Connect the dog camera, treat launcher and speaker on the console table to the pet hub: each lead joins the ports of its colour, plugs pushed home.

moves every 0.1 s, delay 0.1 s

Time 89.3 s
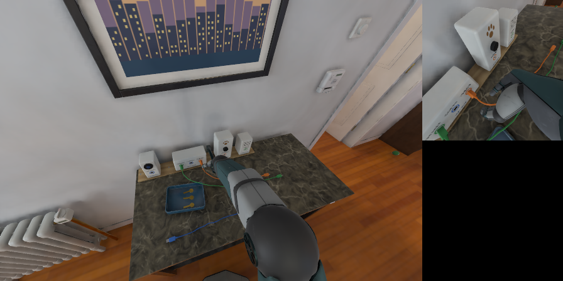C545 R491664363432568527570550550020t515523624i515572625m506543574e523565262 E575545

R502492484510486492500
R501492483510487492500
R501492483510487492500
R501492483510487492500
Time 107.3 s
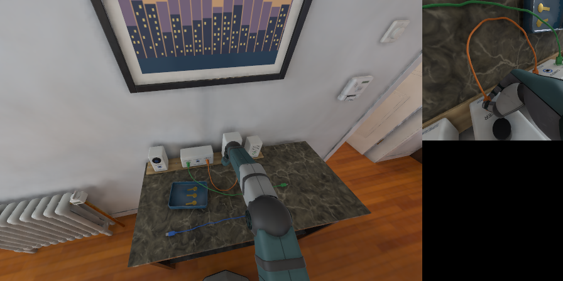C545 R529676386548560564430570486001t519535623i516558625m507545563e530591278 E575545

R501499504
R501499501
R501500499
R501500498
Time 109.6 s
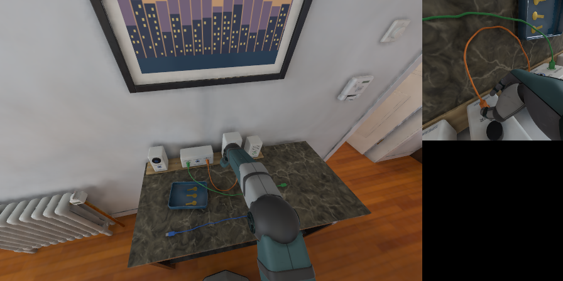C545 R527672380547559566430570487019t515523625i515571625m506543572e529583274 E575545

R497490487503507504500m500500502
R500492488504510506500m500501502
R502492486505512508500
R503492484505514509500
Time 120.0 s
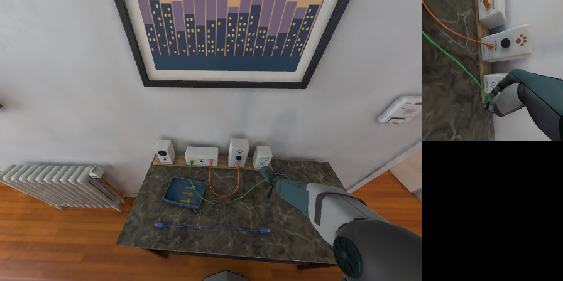C545 R574668348552582521456505589002t515536624i516560626m506545563e550556254 E575545

R496503501493488491500
R496504501493488491500
R496504501493488491500
R496504501493487491500
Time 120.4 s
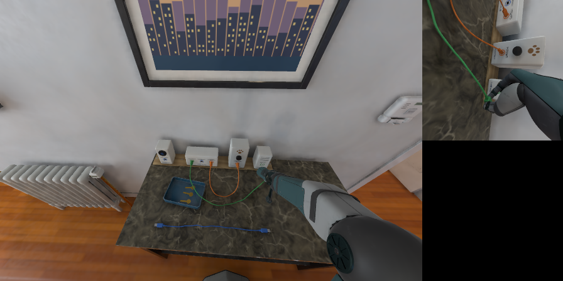C545 R573669349558578523444518581002t515536625i516560625m506545563e549557255 E575545

R496503500493487491500
R496504500493487492500
R496504501493487492500
R496504501493487492500
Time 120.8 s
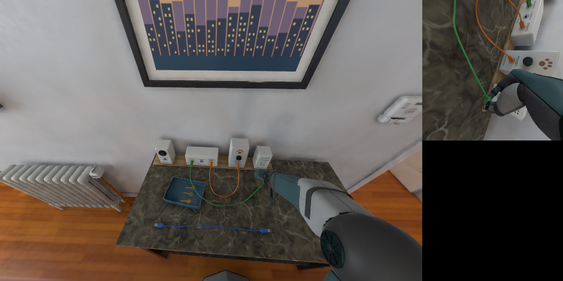C545 R572670349564572527434534567002t515536625i516560625m506545563e548558256 E575545

R496503500493487492500
R497503500494487492500
R497503500494487492500
R497504500493486493500
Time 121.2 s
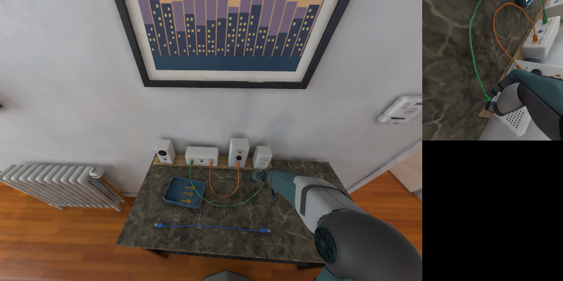C545 R570672350566567533427547550002t515536625i516560625m506545563e547560258 E575545

R497504501493486493500
R497503501494486493500
R497503500494486493500
R497503500494486493500
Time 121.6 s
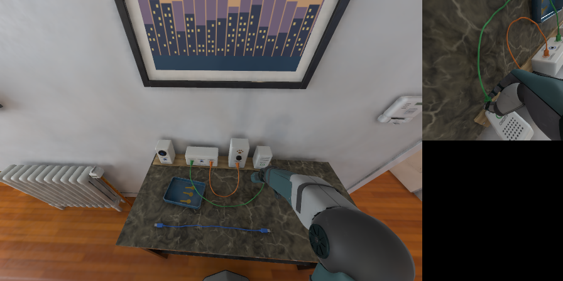C545 R569673350565563541425560527002t515536625i516560625m506545563e547561260 E575545

R497504500494486494500
R497504500494486494500
R497504501494486494500
R498506508494487495500
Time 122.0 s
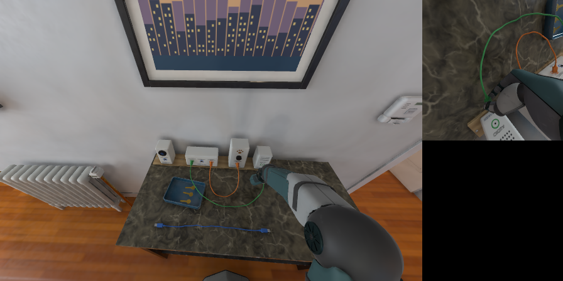C545 R568675351562562548427568508002t515536625i516560625m506545563e546563261 E575545

R500508514495490496500
R501508520498494498500
R501505520t503514495
R501501513
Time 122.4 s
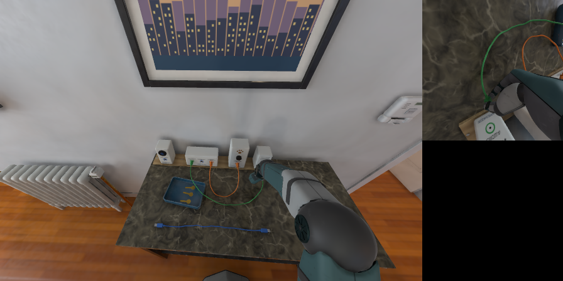C545 R567678357559562552430571496002t515536625i516560625m506545563e546568265 E575545

hold
hold
hold
R500500500
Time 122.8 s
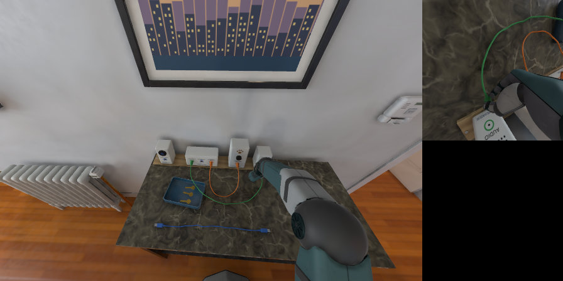C545 R567678359559561552430571496002t516536624i516560625m506545563e547570267 E575545

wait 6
R506497505499501500500
R512495510
R512495514499501500500
R508496514500501500500
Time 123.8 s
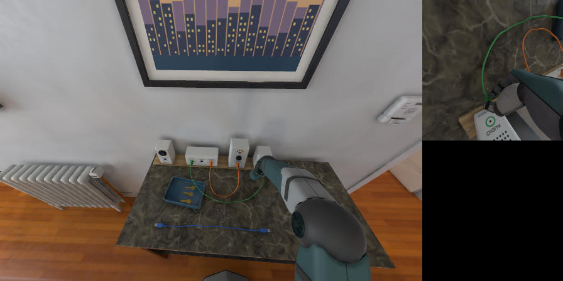C545 R570677362560562551430571496002t516536624i516560625m506545563e548572267 E575545

R504498511
R502499508
R501500507
R501499507
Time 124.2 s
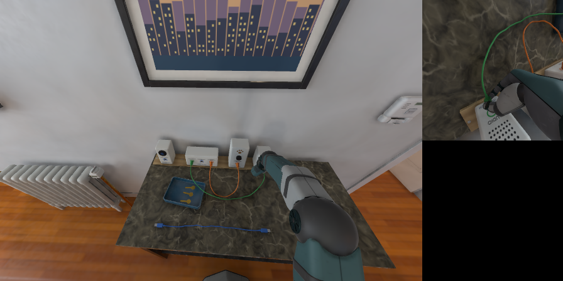C545 R572676366560562550430571496002t516536624i516560625m506545563e548575269 E575545

R500499504
Rt500515495i502485495
Rt500518493i503482493
Rt501521492i504479492
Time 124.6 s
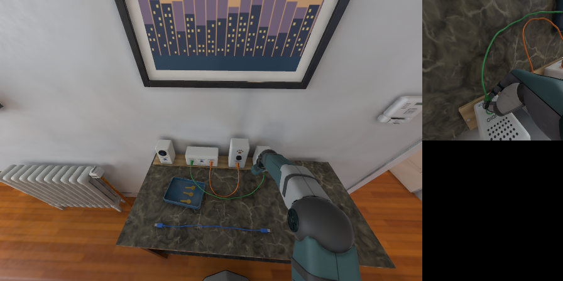C545 R572676368560562551430571496002t516536624i516560625m506545563e549577270 E575545

Rt501524490i504476490
Rt502526489i503474488
R500501500t502529487i502471486
hold
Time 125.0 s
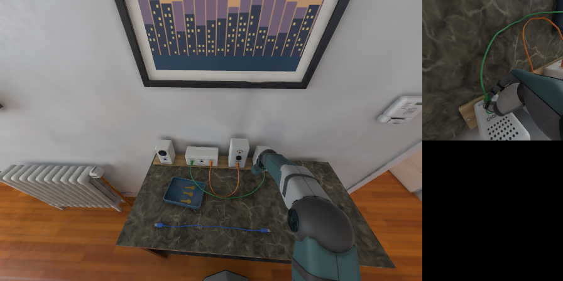C545 R572676368560562551430571497001t516536624i517560625m506545563e548577270 E575545

hold
hold
R501499502t503531485i506469484
R503498503t503532485
R503498505
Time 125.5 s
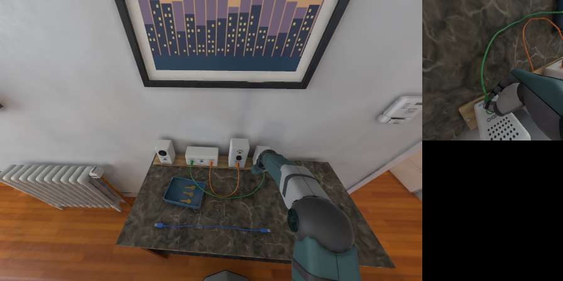C545 R572676368560562551430571496001t516537624i516560625m506545563e549577270 E575545

R503498507
R503498508
R503498509
R503498511
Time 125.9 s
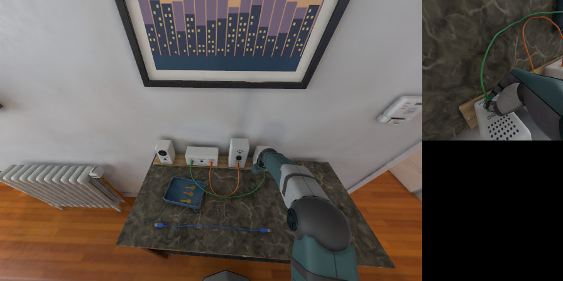C545 R573675369560562550430571496001t515537624i516560625m506545563e549578271 E575545

R503499510
R503499509
R503499505501501500500t500529486
R503498504
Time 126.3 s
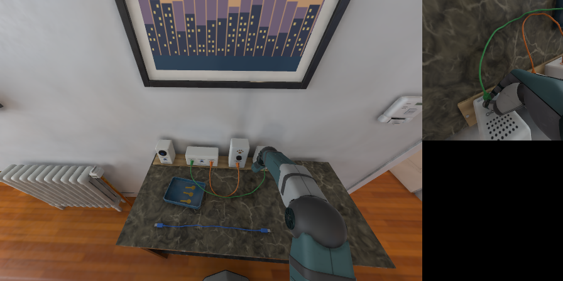C545 R573675372560562550430571496000t518538624i515561625m506545563e549580272 E575545

hold
hold
R502499501
R502499499t500529486i507467483
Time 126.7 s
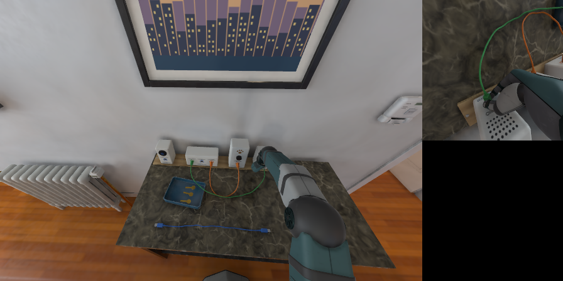C545 R573675372560562550430571497000t517538624i515561625m506545563e549581272 E575545

R501499498
R501500497
R501500497
hold
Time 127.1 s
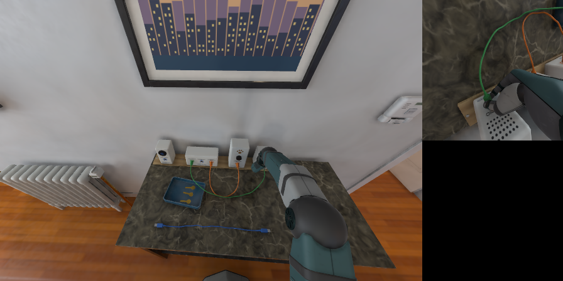C545 R573675371560562550430571497000t516538624i515561625m506545563e549580272 E575545

hold
Rt500515494i503482493
Rt501500500i500499500
Rt500498500i500502500
Rt500496500i500503500
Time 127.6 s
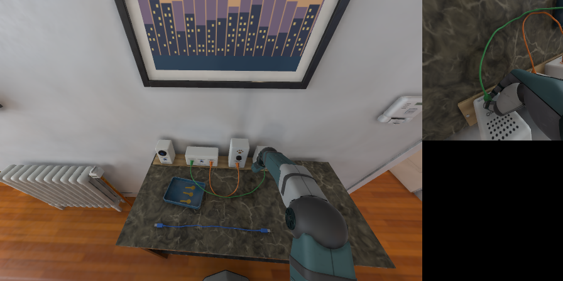C545 R573675371560562550430571497002t516537624i515563626m506545563e549579272 E575545

Rt500490500i500507499m500500502
Ri500507499m500498506
Ri500504499m500499504
Ri500499500m500499508
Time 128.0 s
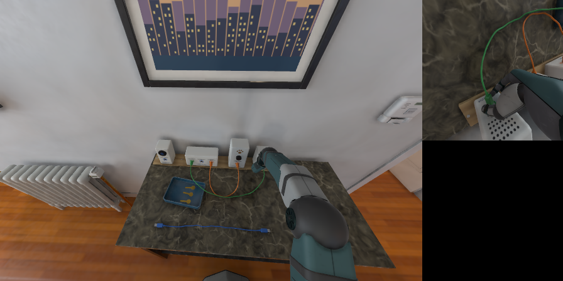C545 R573675371560562550430571497014t516528624i515570625m506544566e549579272 E575545

R496496497500499500500t500495500i500501500
R490490492500498500500m500500505
R487486488500499500500i500502500
R487485486502502501500m500500502
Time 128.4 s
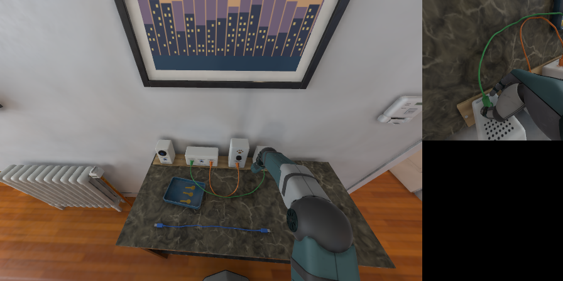C545 R570672368560562551430571496020t516523624i515571625m507544573e548575269 E575545

R490487487503504502500
R494491489503507503500
R497493490504509504500
R499493490506512505500
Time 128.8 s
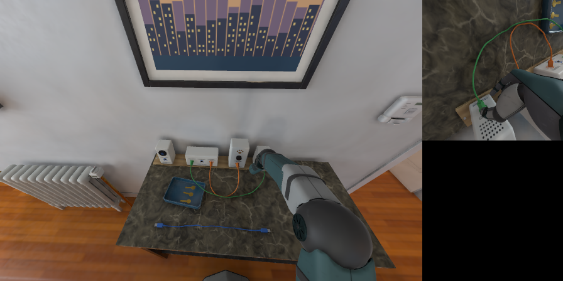C545 R567668364561562549427569504020t516522624i515572625m507543574e546569266 E575545

R499492488508514506500
R499492487509514507500
R499492487508514507500
R500492487508514508500
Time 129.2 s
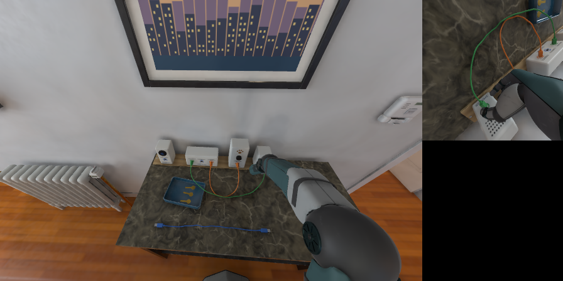C545 R567665358565562544425559529020t516522624i515572625m507543574e546561259 E575545

R500492487508515508500
R499492487509514508500
R499492487509514509500
R500492486509514509500
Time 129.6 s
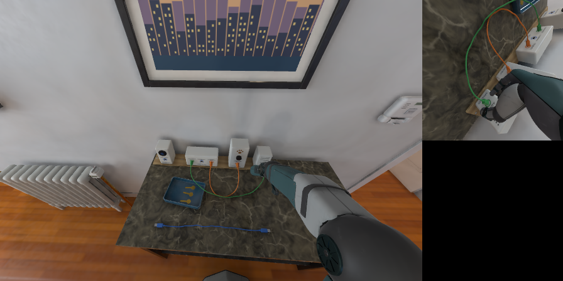C545 R567662353566565539426547548020t516522624i515572625m507543574e545557255 E575545

R500492486508513509500
R500492487508513509500
R500492487509513510500
R500492487509513510500
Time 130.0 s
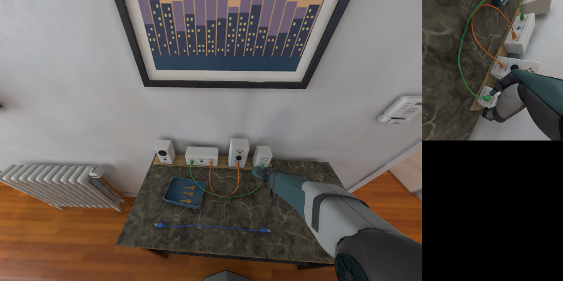C545 R567659347563570534433527569020t516522624i515572625m507543574e545551248 E575545

R500492487509512510500
R500492487509512510500
R501493487508511510500
R501493489507509509500
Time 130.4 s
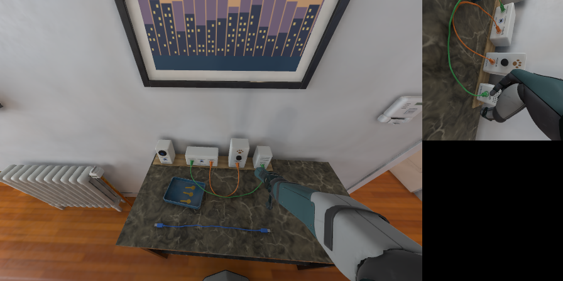C545 R566655341558575533443508582020t516522624i515572625m507543574e545547243 E575545

R501495492505507506500
R501498496503503503500
hold
R500500500
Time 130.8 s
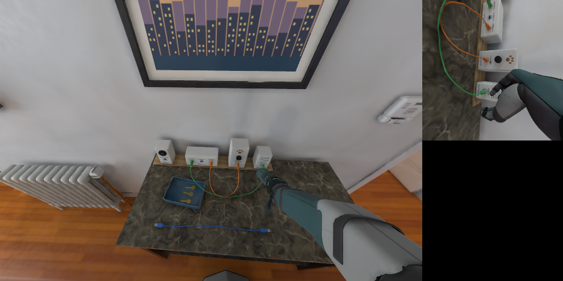C545 R567654339556576533448501586020t516522624i515572625m507543574e545546241 E575545

hold
B500500503
B497500515
B494500532
R498500500 B490500551
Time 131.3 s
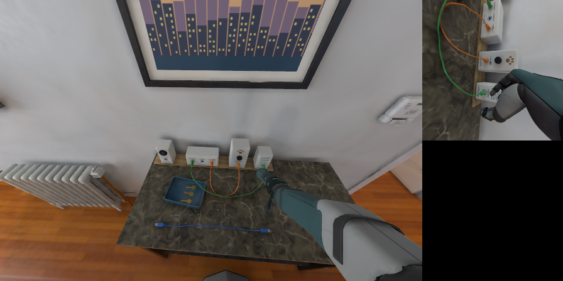C545 R566654339556576533448501585020t516522624i515572625m507543574e545546241 E575545

R498500500 B488499564
B486499573
R499499500 B486499576
B486499575
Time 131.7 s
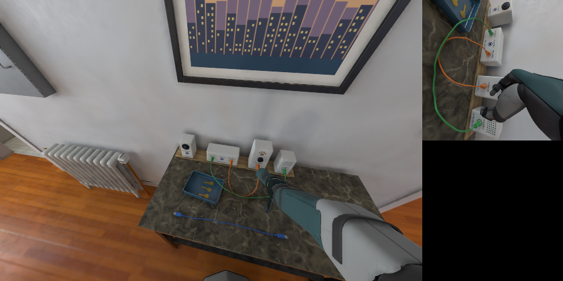C545 R566654339555576533448501585020t516522624i515572625m507543574e545546241 E575545

B487499568
B489499557
R501500499 B492499541
B495500523
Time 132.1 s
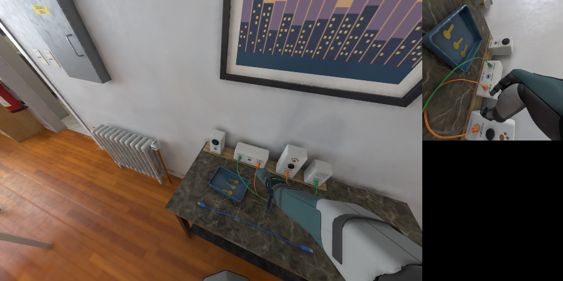C545 R566654339556576533448501585020t516522624i515572625m507543574e544546241 E575545

hold
R502500500
R501500500
hold
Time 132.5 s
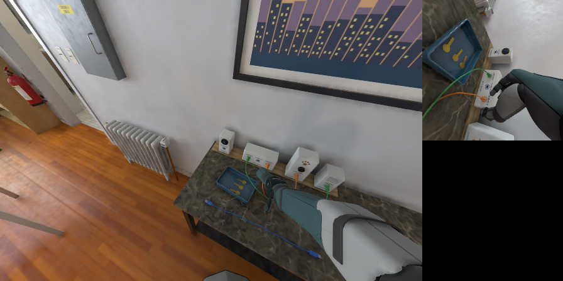C545 R567654339556576533448501585020t516522624i515572625m507543574e545546241 E575545

hold
hold
R495502498501503505500 B500500500
R488505496502506509500
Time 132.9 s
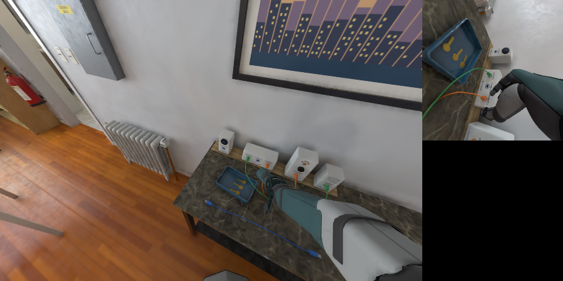C545 R566654339556576533448501585020t516522624i515572625m507543574e545546241 E575545

R483507494503508513500
R481508493504509515500
R480508492504510516500
R479509492503510517500
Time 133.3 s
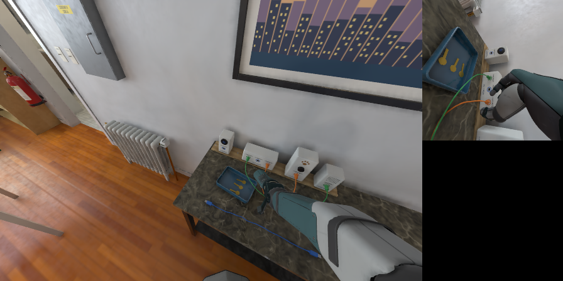C545 R559658337543585531460488591020t516522624i515572625m507543574e543546241 E575545

R479509493503510517500
R479509493503509516500
R479509492503509516500
R479509492503509517500
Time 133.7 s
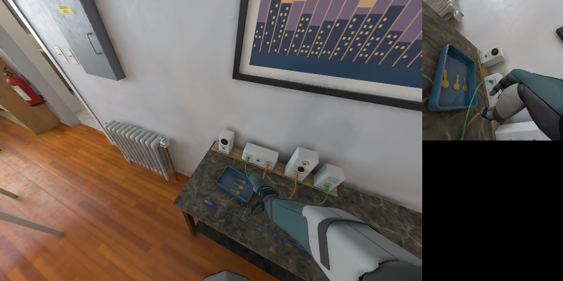C545 R550662333526592530477476594020t516522624i515572625m507543574e542546242 E575545

R479510492502509517500
R479510493502509517500
R479509492502509517500
R479509492502509517500
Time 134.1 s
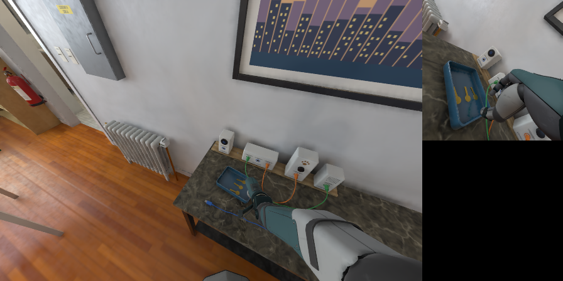C545 R542665331510595530494470595020t516522624i515572625m507543574e540547244 E575545

R479510492502508517500
R480511492501508517500
R479510492501508518500
R479510492501508518500
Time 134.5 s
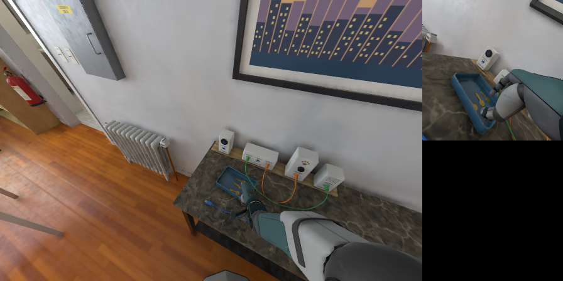C545 R533669327490594532514469594020t516522624i515572625m507543574e538549246 E575545

R479510492501508518500
R479511492501508518500
R479511491500507518500
R479511492500507517500
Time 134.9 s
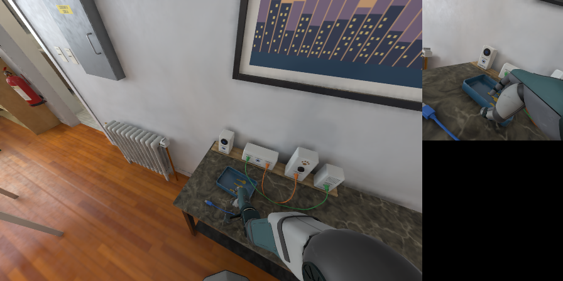C545 R522674324468587536535475591020t516522624i515572625m507543574e534553252 E575545

R479511492500507518500
R478511491499507518500
R478511491499507518500
R479511492499506518500
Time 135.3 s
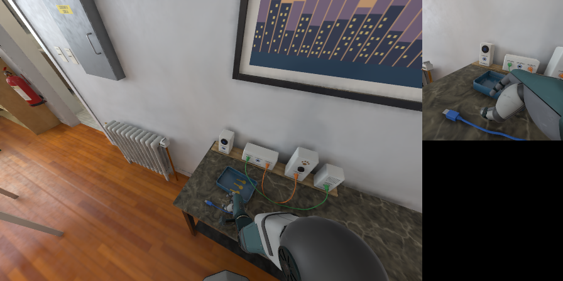C545 R514678321452579539547485587020t516522624i515572625m507543574e531556255 E575545

R481510493499505516500
R484508494499504513500
R491505496499502508500
hold
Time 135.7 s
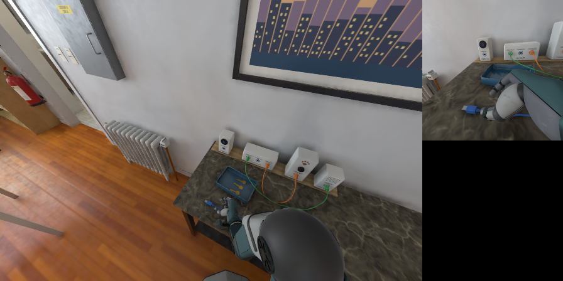C545 R506681318439567542556498583020t516522624i515572625m507543574e526562259 E575545

R499500500
R500499500500500500500
hold
R500500500
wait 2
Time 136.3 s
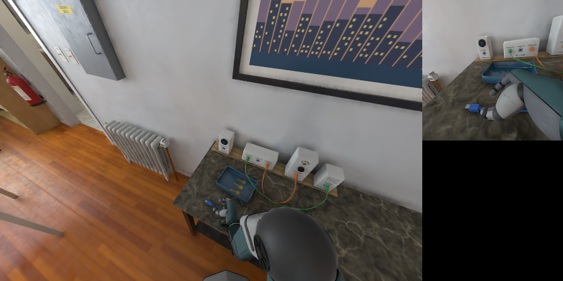C545 R505682318438566542556500583020t516522624i515572625m507543574e526562260 E575545

hold
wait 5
R490503506500498499500
R481506511500495499500
R479511511500495499500
